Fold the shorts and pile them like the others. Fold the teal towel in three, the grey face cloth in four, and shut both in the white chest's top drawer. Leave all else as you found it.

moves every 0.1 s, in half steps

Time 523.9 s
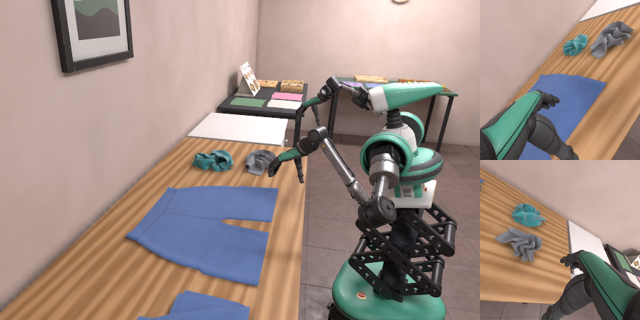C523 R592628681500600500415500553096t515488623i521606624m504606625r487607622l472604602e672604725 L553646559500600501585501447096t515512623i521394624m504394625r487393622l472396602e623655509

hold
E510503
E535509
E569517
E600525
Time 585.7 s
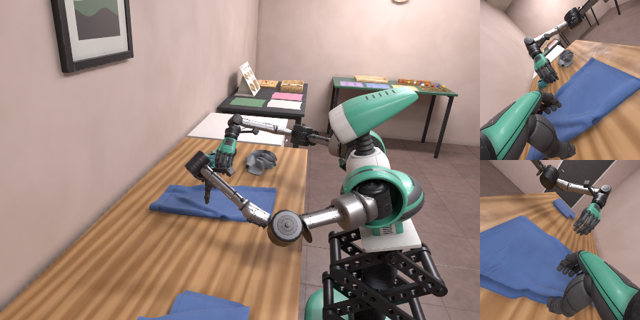C523 R494663604491599491479489403056t515511624i521582626m504582625r488583621l472585609e580635648 L481654537498598520481519404075t515498624i521408625m504408625r487408622l472406608e539647469

L493508516485504505500e490482521
L496504509489502504500e493486514
L497502505e497492505
hold
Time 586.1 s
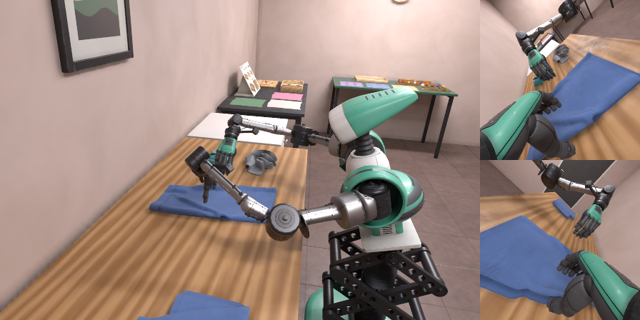C523 R494663604491599491479489403056t515511624i521582626m504582625r488583621l472585609e580635648 L479655539495599512479511403075t515498624i521408625m504408625r487408622l472406608e538644472

L502500500500500500500
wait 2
Ri500501500l500501500 L500502502i500501500r500501500l500501500
R502506500t500499500m500501500r500501500 L503510505t500494500i500507500m500506500r500506500l500506502
R502514498i500501500 L506520511t500489500i500511500m500512500r500511500l500508501
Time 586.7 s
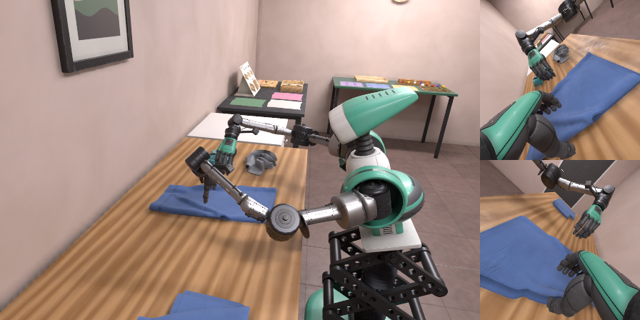C523 R495663604491599491479489403056t515511624i521582626m504582625r488583621l472585609e580635648 L480656539495599512479511403072t515497625i521410625m504409626r487410622l472409608e538644472

R503520497 L509528512t500495500i500503500m500501500r500506500l500505501
R503520497 L509532514t501483499i500509500m500504499r500505500l500505500
R504522499 L509534514t500498500i500503500m500504500
R504524499 L509536514t500497500i500503500m500503500
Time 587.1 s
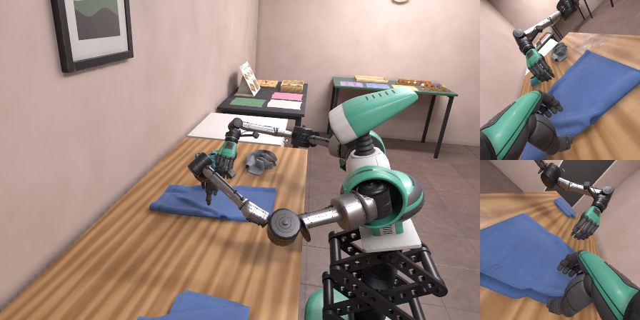C523 R495667603491599491479489403057t515511624i521583626m504583625r488584621l472586609e581637649 L481662542496599512479511403049t515483624i521421625m504417625r487418622l473417609e539648472

R502526500 L509538514t500504500m500503500r500501500
R502526498 L507538513m500501500
R502526498 L505538513
R502526500 L505538513
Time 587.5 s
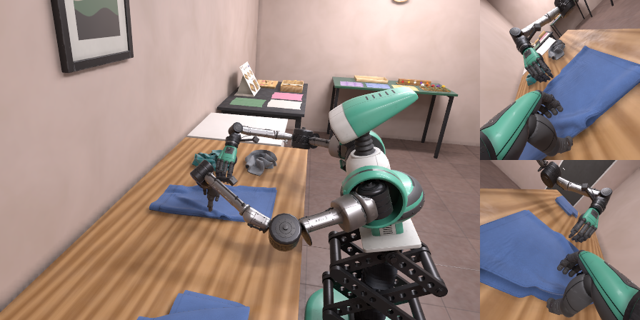C523 R495673603491599491479489403057t515511624i521583626m504583625r488584621l472586609e581640649 L482670545496599512479511403052t515487624i521420625m504419625r487419622l473417609e540653472

R500526500 L504538511
R500526500 L504536509
R500524498 L502532508
R502522500 L502528508
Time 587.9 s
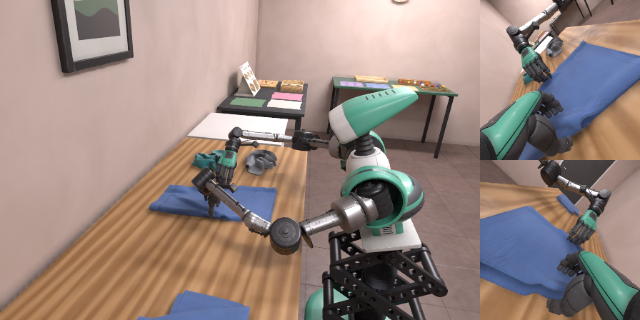C523 R495678603491599491479489403057t515511624i521583626m504583625r488584621l472586609e582642649 L483678547496599512479511403052t515487624i521420625m504419625r487419622l473417609e541656472

R502512500 L501518504
R500504500500502500500
R500498500
hold
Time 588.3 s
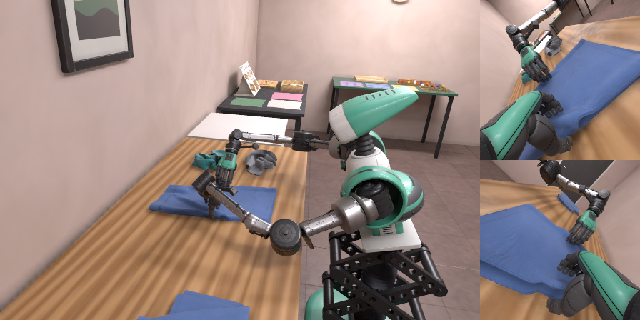C523 R495680603491599491478489403057t515511624i521583626m504583625r488584621l472586609e582643649 L483680548496599512479511403052t515487624i521420625m504419625r487419622l473417609e541657473

L502498500
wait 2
R500500500 L500500500
R500502500 L500502500
R500506498 L500504500
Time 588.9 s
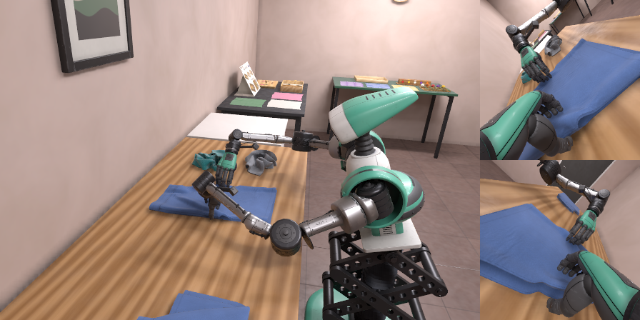C523 R495680603491599491478489403057t515511624i521583626m504583625r488584621l472586609e582643649 L483680548496599512479511403052t515487624i521420625m504419625r487419622l473417609e541657472

R500506498 L500506500
R500506498 L500506500
R500504500 L500506502
R502506500 L500504502
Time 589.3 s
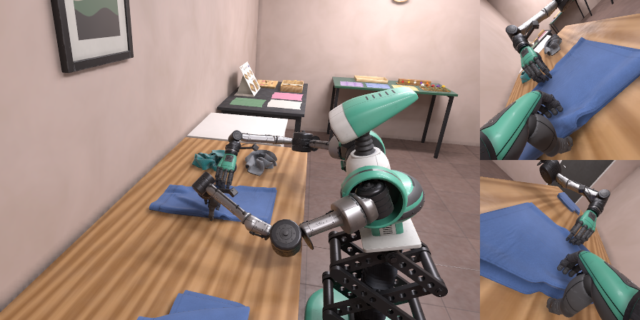C523 R495682603491599491478489403057t515511624i521583626m504583625r488584621l472586609e582644649 L483682548496599512479511403052t515487624i521420625m504419625r487419622l473417609e542658473

R502506500 L500504502
R500506500 L500506500
R498504500
R498506498 Lt499499500
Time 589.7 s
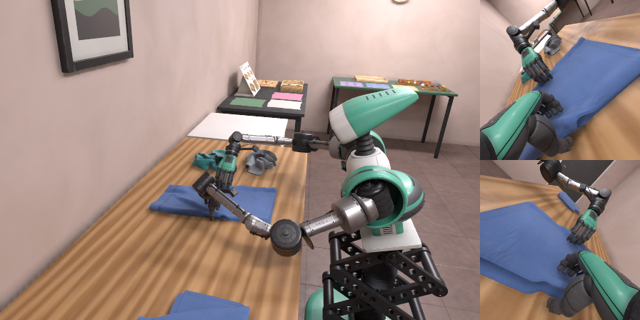C523 R495683603491599491478489403057t515511624i521583626m504583625r488584621l472586609e582644649 L483682548495599512479510403052t515487624i521420625m504419625r487419622l473417609e542658473

R500506498
R500506500
R500506500
Lt500499500
R498506500
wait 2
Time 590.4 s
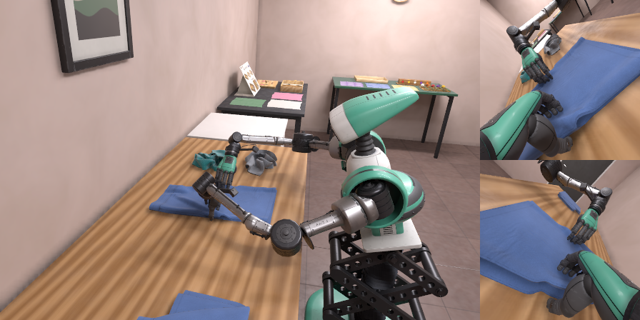C523 R495683603491599492478490403058t515510624i521583626m504583625r488584621l472586609e582645649 L483682548495599511479510403052t515487624i521420625m504419625r487419622l473417609e542658473

hold
R500508498500500500500t500505500i500495500m500495500r500495500l500494500 L500506502500502500500t500494500i500505500m500505500r500505500l500505500
R499508496502498500500 L501506506498502500500t500495500
R499508494504498499500i500495500m500495500r500495500l500495500 L502506508496502501500i500505500m500505500r500505500l500505500
R496508491506500499500i500495500m500495500r500495500l500495500 L500506510496500501500t500495500i500505500m500505500r500505500l500505500
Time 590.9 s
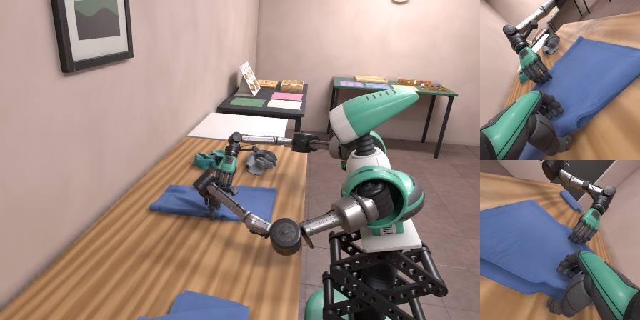C523 R495684602491599494479492403052t515511624i521578626m504578625r488579621l472580609e581644648 L483682548495599510478508403046t515485624i521425625m504424625r487424622l473422609e541657473

R496506491t500505500i500495500m500495500r500495500l500494500 L502506508496500499500i500505500m500505500r500505500l500505500
R498506492t500505500i500495500m500495500r500495500l500495500 L502506508t500495500i500505500m500505500r500505500l500505500
R499504494t500505500i500494500m500495500r500495500l500495500 L501504506500500500500t500495500i500505500m500505500r500505500l500505500
R499504494t501505500i500494500m500495500r500495500l500495500 L501506506502500500500t500495500i500505500m500505500r500505500l500505500
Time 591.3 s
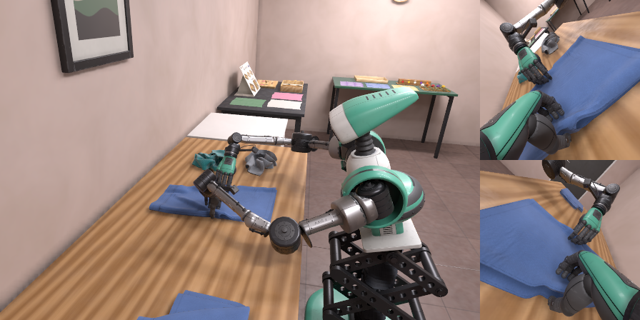C523 R495684601491600495479494403041t514515624i521571626m504571625r488572621l472572609e581644648 L484682550495599508478507403034t515480624i521431625m504431625r487431622l473430609e541657475

R498506492t501505500i500494500m500495500r500495500l500495500 L501506506t500495500i500505500m500505500r500505500l500505500
R498506492498500498500t500505500i500494500m500495500r500495500l500495500 L501506506t500495500i500505500m500505500r500505500l500505500
R499506494t500505500i500494500m500495500r500495500l500495500 L502506508500500500500t500494500i500505500m500505500r500505500l500505500
R499508494t500506500i500494500m500495500r500495500l500495500 L501506506t500494500i500506500m500506500r500505500l500505500
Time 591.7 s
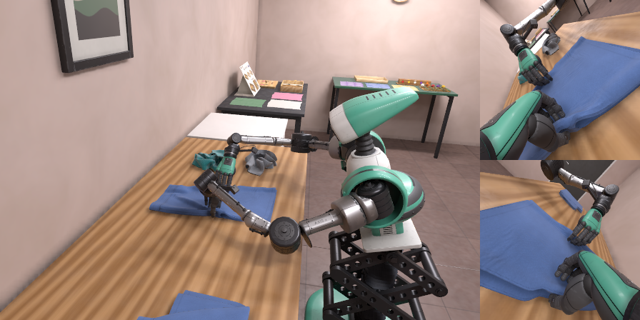C523 R494684599492599494479493403031t515519624i521565626m504565625r488566621l472566609e580644647 L484682552495599509478508403024t514476625i521437626m504436626r487437622l473436609e541657475

R499508494t500506500i500493499m500495500r500495500l500495500 L501508506t500494500i500506500m500506500r500505500l500505500
R498508492498500500500t500506500i500492499m500495500r500495500l500495500 L501508506t501493500i500506500m500506500r500505500l500505500
R499508494t501507500m500495500r500495500l500495500 L501508506502500498500t500492499i500506499m500506499r500506500l500505500
R499508494t501508500i500494500m500495500r500495500l501495500 L499508504t500491499i500507499m500507499r500506500l500505500
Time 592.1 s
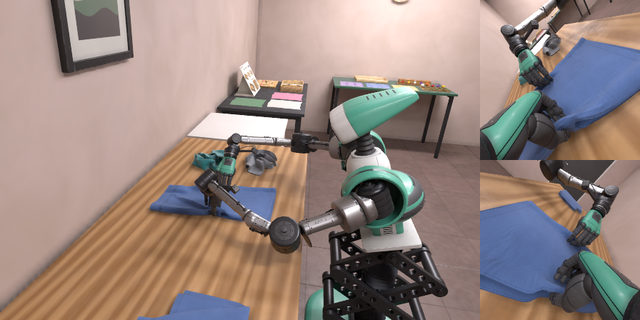C523 R494684598491599494479492403021t514522625i521558626m504559626r488559622l472559609e580645647 L484682553495599511478509403017t515474625i521442626m504442626r487443622l473442609e541658476

R497508495t501508500i500495500m500495500r500495500l501495500 L498508502t500496499m500506499r500506500l500505500
R497508495t501509500i500494500m500494500r500495500l500495500 Li500506500m500506499r500506499l500505500
Rt501509499i500493499m500494499r500495500l500495500 L500506500i500501500m500507499r500507499l500505500
Rt500509499i500493498m500494499r500495500l500495500 Ll500505500
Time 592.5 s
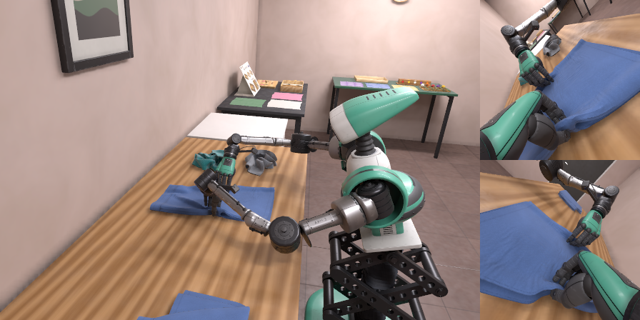C523 R494683597491599493479492403010t515529625i522554626m504554626r488554622l472554609e580645646 L484682553495599511478509403014t515475625i521445626m503445626r487449622l473448609e541658476

R500508500t500509499i499493498m500494499r500495500l500495500 L500508498i500499499
R500506500t500503499m500494499r500495500 Lt501480495i500510497m501505497
Rt501511497m500496498 Lt503466488i499518493m501509495
R498508500t502526491i499488495m501492495 Lt504458481i498522490m501511493
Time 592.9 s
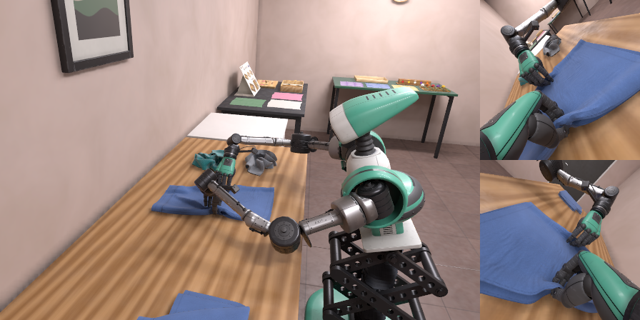C523 R494683597491599493479491403006t515531625i521551626m504552627r488548622l472549609e580645646 L485682553495599511478510403006t517467624i521446626m504447626r487451622l473451609e541658476

Rt504538483i498481491m501489493 Li498523490m501512494
Rt505540480i497479489m501487493
Rt505538481 Lt503465483i497524489m502512494
Rt505538481i497478489 Lt503465483i498525489m502513494
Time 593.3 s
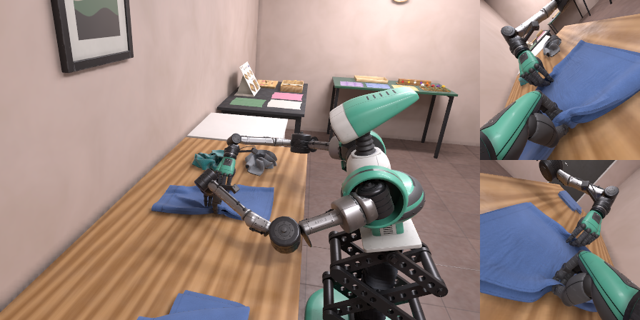C523 R494683597491599493479491403000t515536624i522551626m503551626r488548622l472549609e580645646 L485681553495599511478510403003t517464623i522445627m504447626r487451622l473451609e541658476

Lt503464482i498526488m502514493
Rm502487494
R498510502500500500500t505537481i497477489 Lm500515493
Rm503486493
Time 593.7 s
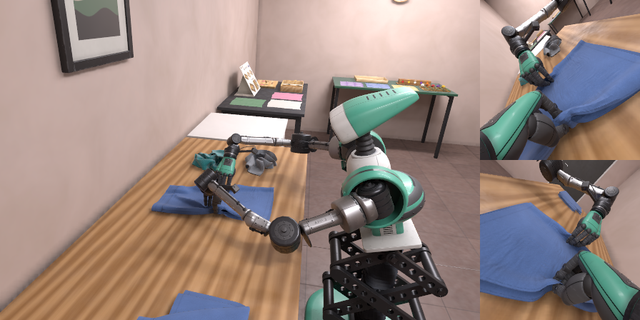C523 R494683597491599493479491403000t516537624i521552626m501551626r488548622l472549609e580645646 L485681553495599511478510403003t517465624i521446627m508447627r487452622l473451609e541658476

Rt505537481i497476488
Ri497475488
Rt505537481r500499500
hold
Rt505538480
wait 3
R499500504498500500500 L497502497502498500500
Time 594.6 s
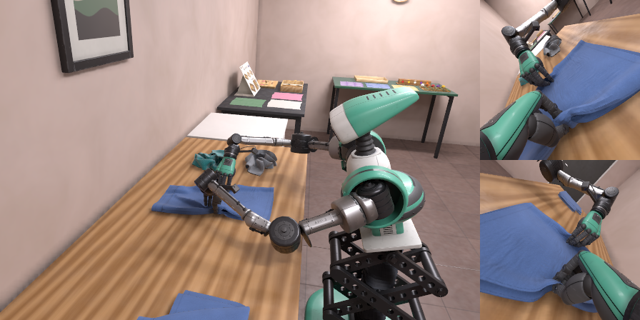C523 R494683597491599493479491403000t516537624i521551626m501550626r488547622l472549609e580645646 L485681553495599511478510403003t517465624i521446627m508448627r487452622l473451609e541658476

R499490504494502501500m504486493 L499492496504498501500
R499480504493502504500 L499482496507498503500
R501472504493502506500 L501474496509498502500i498526488
R505466503490502508500 L501468496513498503500t503464482
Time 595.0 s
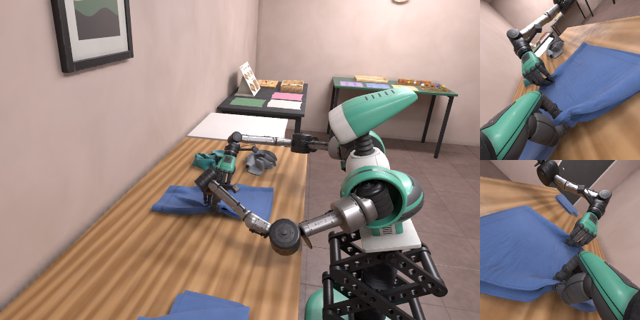C523 R494681597489599489479487403000t516538624i522551626m502550627r488547622l472549609e581645648 L484679553494599515479513403002t517464624i521446627m508447627r487452622l473451609e541658474

R505466503484502512500 L503468493519496504500
R505468505481504514500 L503468493522496506500
R507468505481504516500 L505468493524496507500
R509468506481504516500 L505468493524498507500
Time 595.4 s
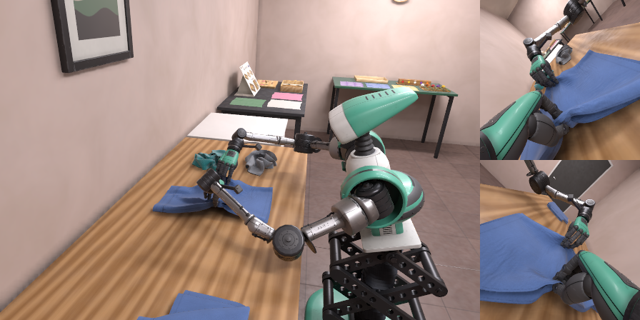C523 R494673597479595477479473406000t515538624i522551626m502550627r488547622l472549609e586647652 L485671552490595529480527406002t517464624i521446627m508447627r487452622l473451609e544661469

R511470504481502514500 L507470492524498505500
R511474504482502512500 L505474493521496504500
R509476504486502511500 L507478494519498504500
R507486503491502508500 L503486495
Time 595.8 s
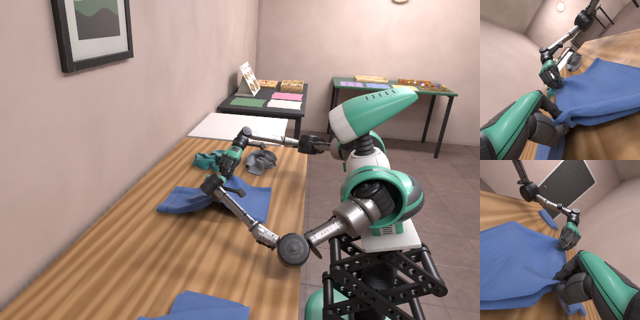C523 R496667598469589467480460410000t515538624i522551626m502550627r488547622l472549609e592649655 L486666552486589543481540410002t517464624i521446627m509447628r487452622l473451609e547665465

L502494498t503464482
R500500500 L500498500
hold
L500500500500498500500
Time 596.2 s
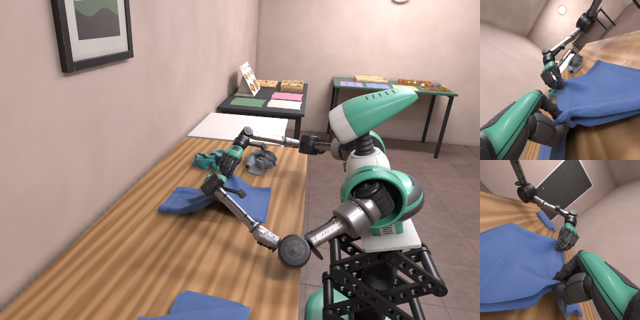C523 R496667598468588465480458411000t515538624i522551626m502550627r488547622l472549609e592650655 L486665552485588544480541411002t517464624i521446627m509447628r487452622l473451609e547665465

hold
hold
L502498500
R502490500498502500500 L502490500502500502500
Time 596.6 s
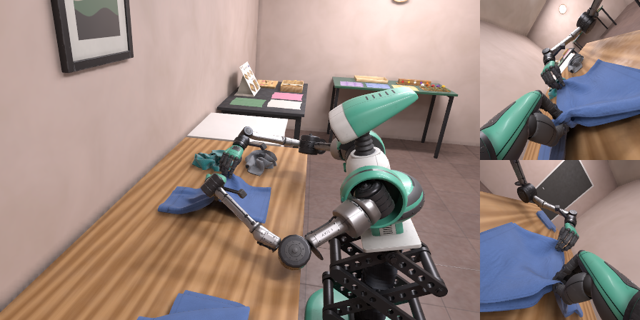C523 R496667598468588465480458411000t515538624i522551626m502550627r488547622l472549609e592650655 L486665552485588544481542411002t517464624i521446627m509447628r487452622l473451609e547665465

R502474502499502504500e506488507 L502474498505498503500
R502460502498504509500e510484510 L502462498505496505500
R502454502498504511500 L502454500506496507500
R504452499496506511500 L502452500506496509500
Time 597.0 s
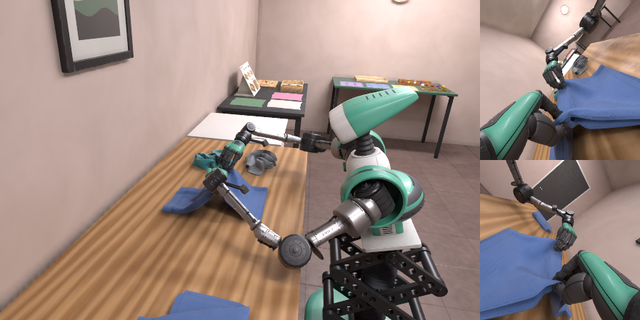C523 R496659598462586465481456412000t515538624i522551626m502550627r488547622l472549609e594647657 L486657552481586547481544412002t517464624i521446627m509447628r487452622l473451609e547664464

R502450502496506511500 L502450500508494509500
R504448501496506511500 L502448498508494509500
R504446499496504511500 L503444497508494509500
R504444499498504511500 L503442497508494510500
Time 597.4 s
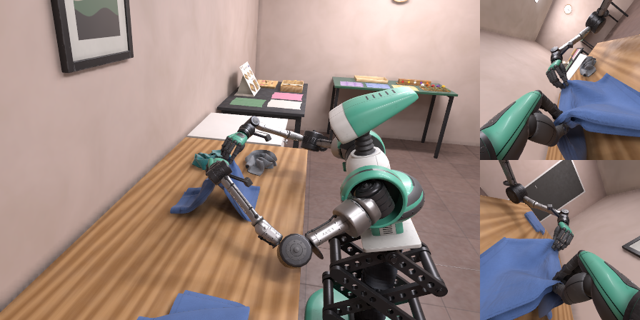C523 R496648598455582464481452414000t515538624i522551626m502550627r488547622l472549609e596646658 L486647552474582551482548414002t517464624i521446627m509447628r487452622l473451609e547662463

R502444502497506513500 L502444500508494510500e496486491
R502442502496506511500e508480509 L502442500508496509500
R504442501498506509500 L502440500506496507500
R504438499499504506500 L502438500503496505500
